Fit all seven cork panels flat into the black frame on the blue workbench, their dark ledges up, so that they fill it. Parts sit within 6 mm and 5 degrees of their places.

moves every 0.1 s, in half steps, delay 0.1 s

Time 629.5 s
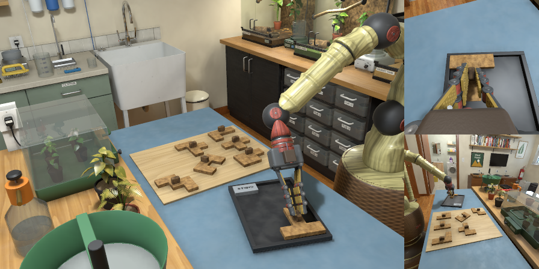C527 R555672465513577437402502482015e630565542

R504504502
R504504502
R504504502
R502504501
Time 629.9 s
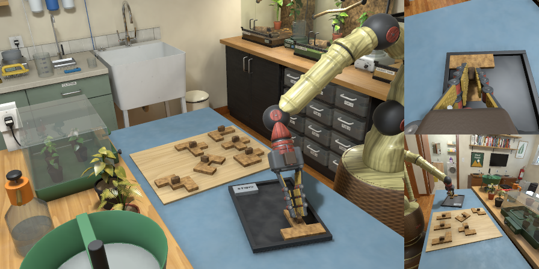C527 R555674465513577437402502482015e629565542

R502504501
R502502501
R502496501
hold
hold
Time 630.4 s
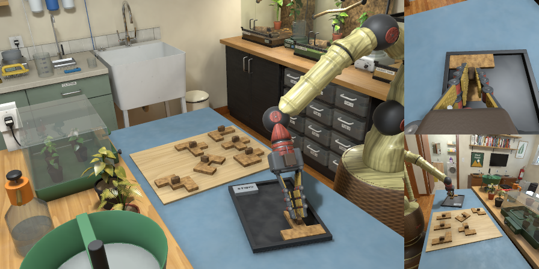C527 R555674465513577437402502482015e629566542

hold
hold
hold
R504496502500500500512
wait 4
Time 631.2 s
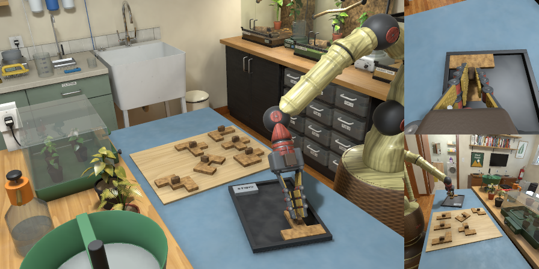C527 R555674465513577437402502482019e629566542

hold
hold
hold
R501494503
R501478503
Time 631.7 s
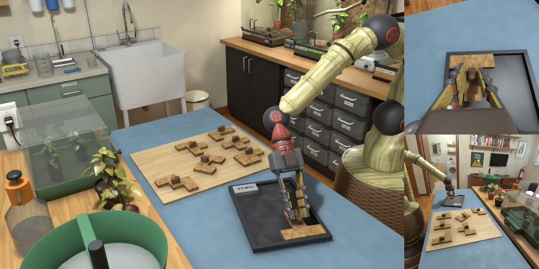C527 R555674465513577437402502482027e629566542

R499460502499502502500
R490438504500506504500
R472428510505512509513
R437434522511522520500
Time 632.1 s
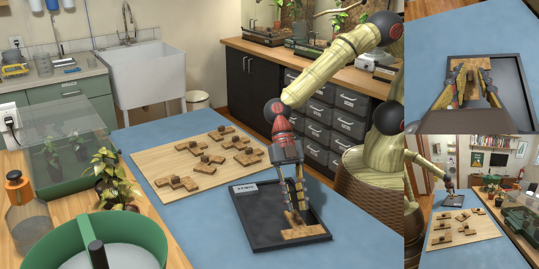C527 R552664465508578438401499486027e634562544

R410452530517534528500
R397468536519542534500
R396478538519544538500
R398484543519544538500
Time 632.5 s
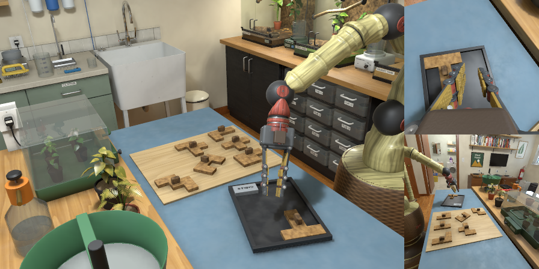C527 R530657473472583452404475513039e638558545

R397486547517546537500
R391488551513546531500
R385492555507546525500
R383496565499546513500
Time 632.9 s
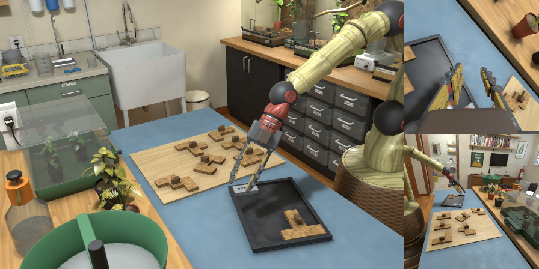C527 R508656483445579471418457538040e634556543

R382498573490544503500
R384496583484544496500
R388496589480544492500
R400500593474542485500
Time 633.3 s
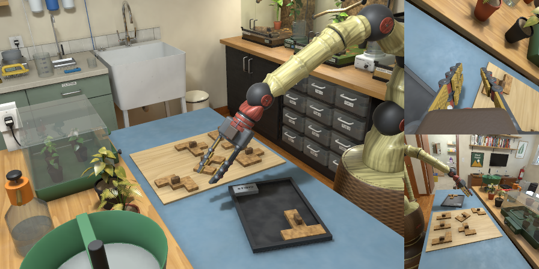C527 R485656498442579479432466565040e620559541

R407504596468540483500
R421512593467536480500
R436516584471530482500
R456524566476524486500
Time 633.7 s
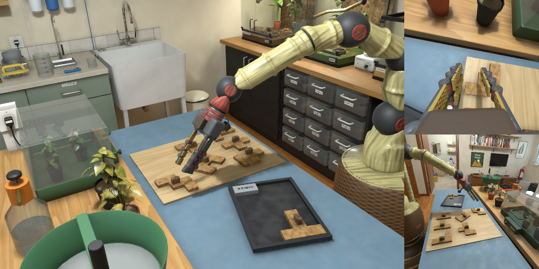C527 R469659515448582475446492584040e605564545

R471532551480518490500
R485534531490512494500
R493526517496506498500
R500514506
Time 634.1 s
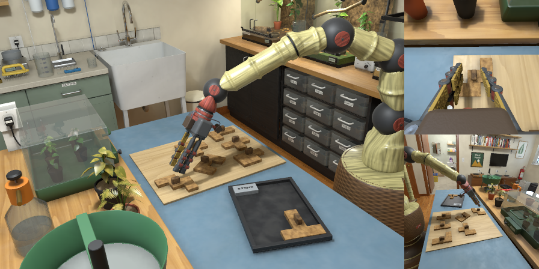C527 R466666521450582473452500588040e599568548

hold
hold
hold
hold
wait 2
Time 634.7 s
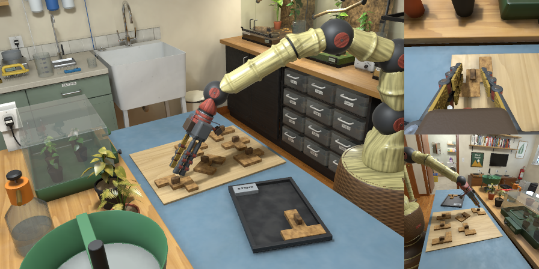C527 R466666521449582473452499588040e599568548

R500496500
hold
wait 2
R501506503498502499488
R497520503
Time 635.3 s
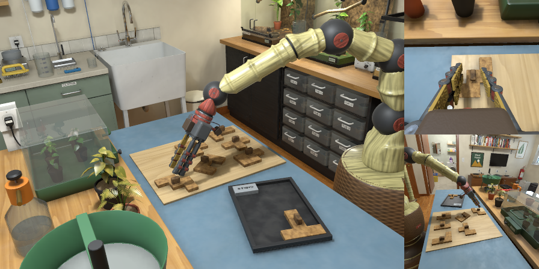C527 R466666521449582473452499588040e598569548

R497532503498502499500
R498534504
R503528503
R504518502
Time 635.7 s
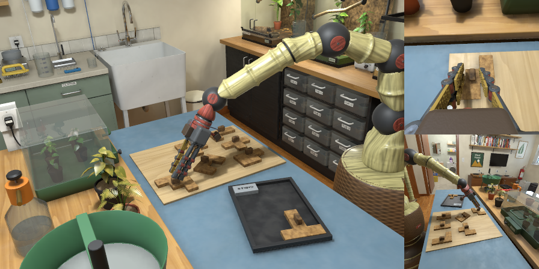C527 R465673521450582473454500589028e596572548

R502508501
hold
hold
R504496502500500500480
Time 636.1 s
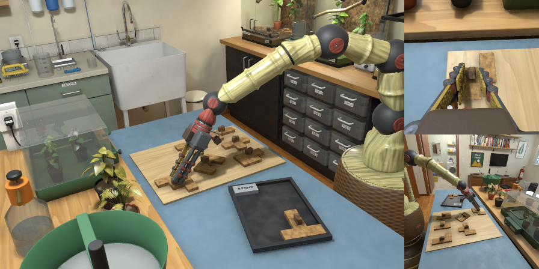C527 R465675521449582473454500589028e595572548

hold
hold
hold
hold
hold
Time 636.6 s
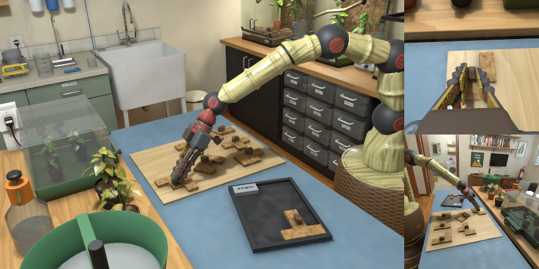C527 R465675521449582473454500589015e595572548

hold
hold
hold
hold
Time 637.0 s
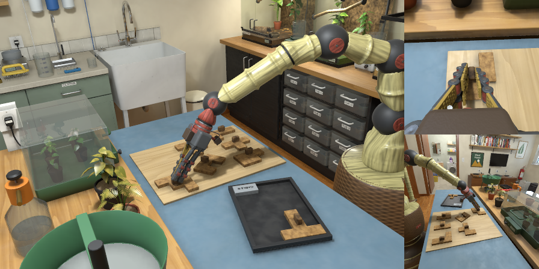C527 R465675521449582473454500589015e595572548

hold
R501486503
R501472503
R501454503
R504446502
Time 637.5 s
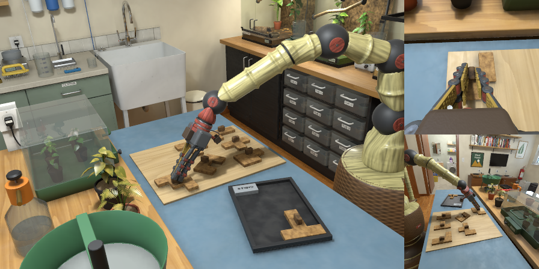C527 R465671521449582473454500589015e596570548

R504450502
R504462502
R502480501
hold
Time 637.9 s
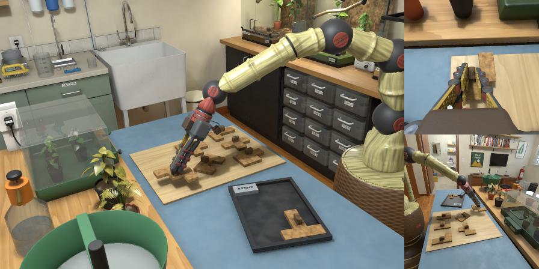C527 R465664521449582473454500589015e598568548

R502496501
hold
hold
R502486494500506500500
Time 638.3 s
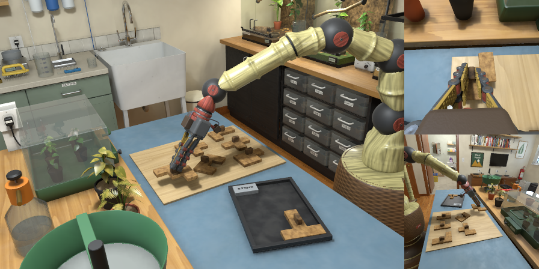C527 R465663521449582473454500589015e598568548

R501478481500512500500
R502472464500522500500
R506478448500530500500
R510482437500538500500
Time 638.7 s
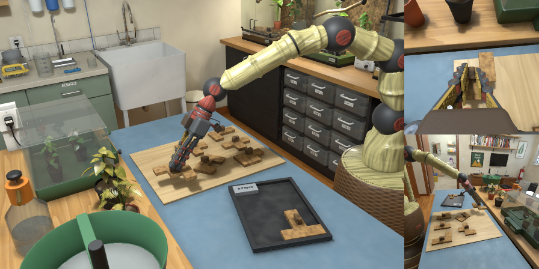C527 R465660516447582479463500593015e600565544

R514486432500544500500
R520490428497548501500
R525490428497550501500
R534492427497552501500
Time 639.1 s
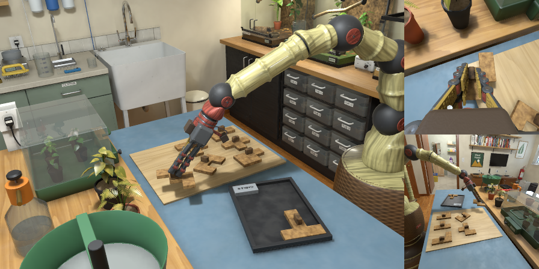C527 R469658500443582498497500600015e602564534

R542492429500554500500
R553496429500556500500
R560494432499558502500
R569498435497558501500
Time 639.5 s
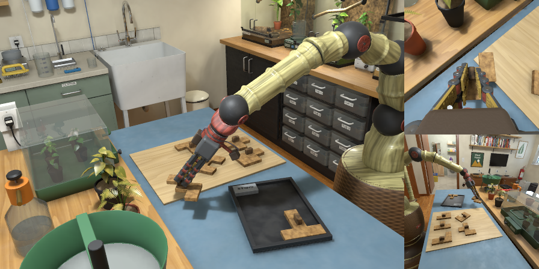C527 R478658485446582520535500594015e603568522

R578496437497558501500
R587498440498558499500
R594498443499556497500
R604502447499556497500
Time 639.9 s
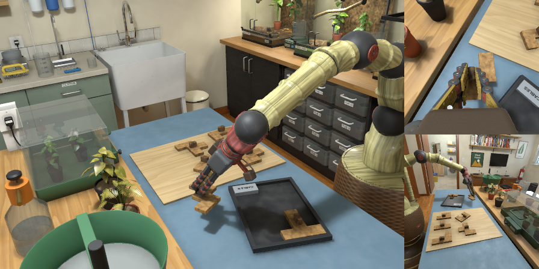C527 R495658473457582539568500573015e604572510

R611502450498558499500
R620508454499558497500
R622510459499554497500
R618514464499550497500
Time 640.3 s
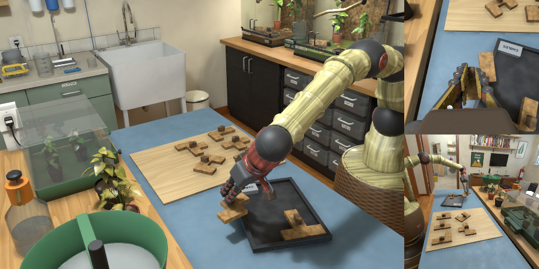C527 R518659463475581552590501543015e606575501

R607516470499544497500
R586526479497534497500
R558536489497524497500
R534540496499514497500
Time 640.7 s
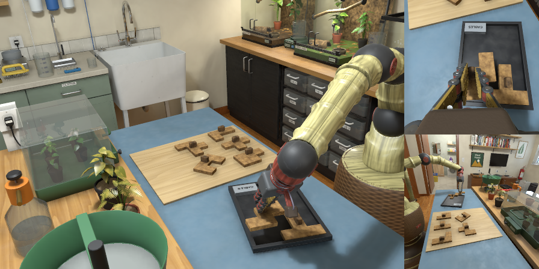C527 R534663458487582556598501521015e609577497

R513534499499506497500
R504522500
hold
R503498503
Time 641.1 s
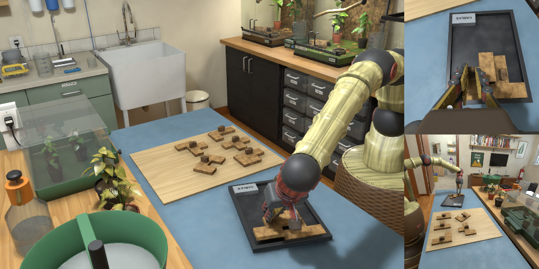C527 R536670458490582557599500517015e608579496

R503496503
hold
hold
hold
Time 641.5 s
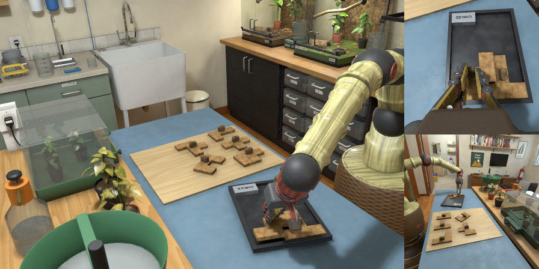C527 R536670458490582556599500517015e608579496

Re495534496
R499498502501500498500
R499500502
R500502500503502499500
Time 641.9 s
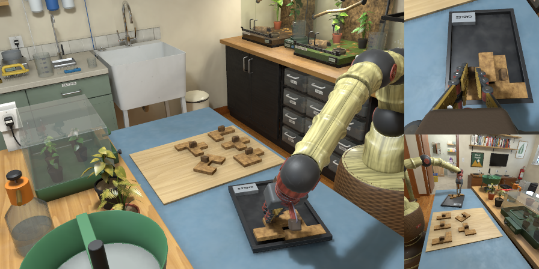C527 R536670458491582557599499517015e608580496

R502502501
R502502501500500500500
R501502503
R503504503
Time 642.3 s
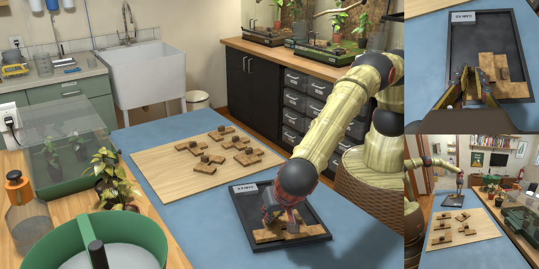C527 R536671458492581557599499517015e607581495

R504504502
R502506501
R502506501
R502506501
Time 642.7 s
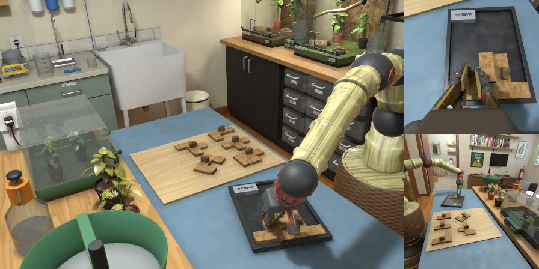C527 R536673458492581557599499517015e607582495

R503504499
R502502501
R502502501
R501502503
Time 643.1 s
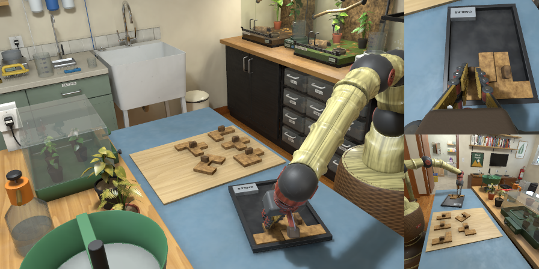C527 R536674457491581557599499517015e607583494

R504502502
R502496501
hold
R501496503
hold
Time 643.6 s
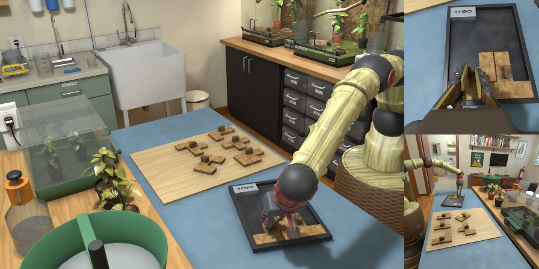C527 R536675457491581557599499517015e607583494

hold
hold
R504496502500500500512
hold
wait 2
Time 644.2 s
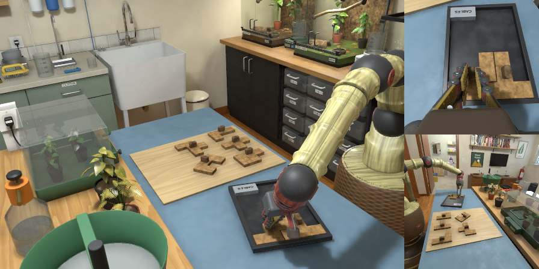C527 R536675457492581558599498517018e607583494

hold
hold
R501494503
R501480503
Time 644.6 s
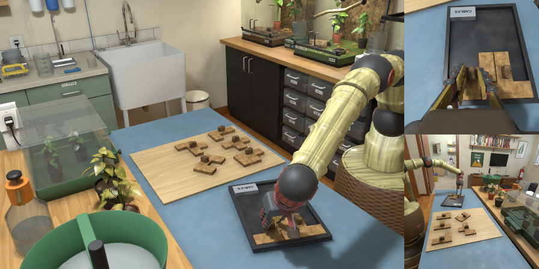C527 R536674457492581558599498517027e607583494

R500462504
R494440509496498500500
R482430518490494498513
R453432535478482500500
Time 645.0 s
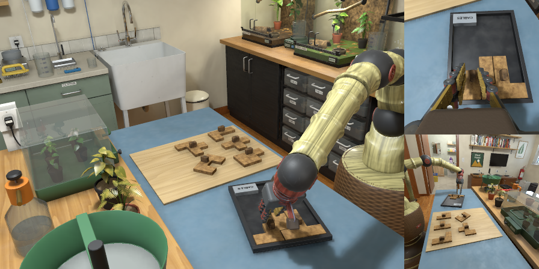C527 R533663459490584553598499520027e608578498

R427448552467472502500
R416462563459464505500
R417474566458462509500
R424482564459460516500
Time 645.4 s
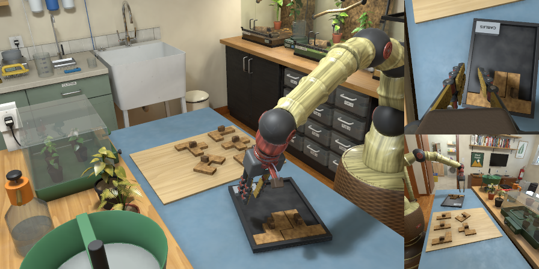C527 R516657471478594525590511542039e612566516

R431488565462460524500
R435490569466460530500
R438492572472460532500
R439494581479458537500
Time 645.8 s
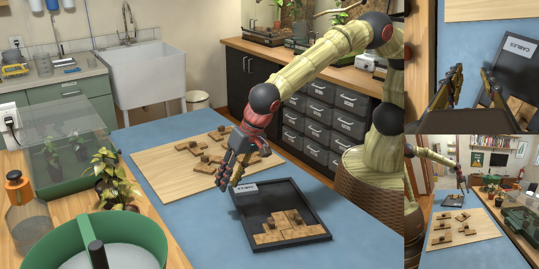C527 R504656483460592498574534557040e620560533

R440496588487458538500
R445496603502460538500
R451496614518462535500
R465498624533464526500
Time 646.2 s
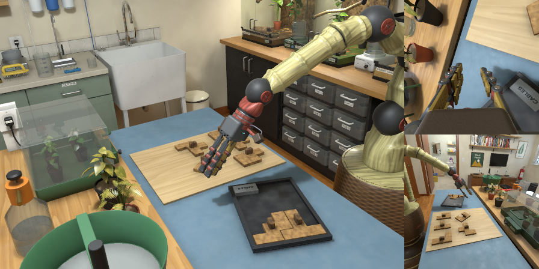C527 R493655502442579482545550574040e626559544

R476496628543466517500
R490496630549468511500
R502498633549468507500
R517500634545466501500
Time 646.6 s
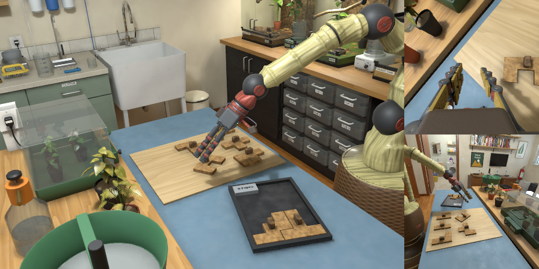C527 R490655531437578492517524596040e628558549

R528498634538466498500
R541500629528466494500
R547500623523464492500
R555502620516464492500
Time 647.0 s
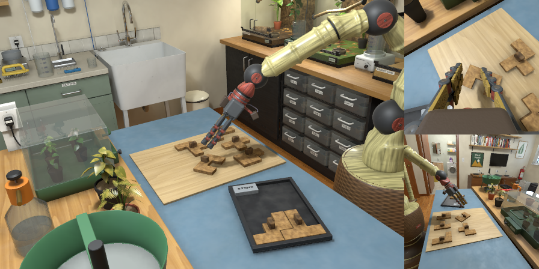C527 R497655556442581491492506600040e633557554

R562506618510462491500
R569508617507462494500
R573510612505464498500
R573516601504468502500
